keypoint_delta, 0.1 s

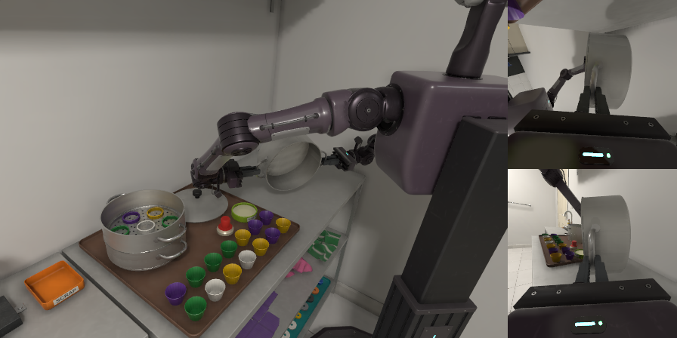R 322 506 1105, -93 0 -37, -36 -23 90, 9. L 39 505 988, 93 1 37, -36 -21 91, 9. Base. Camera 676, 3 45 89, 100 -6 0

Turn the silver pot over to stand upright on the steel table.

R495498504499491506504507491 L502500506502508494496493510 B500500500
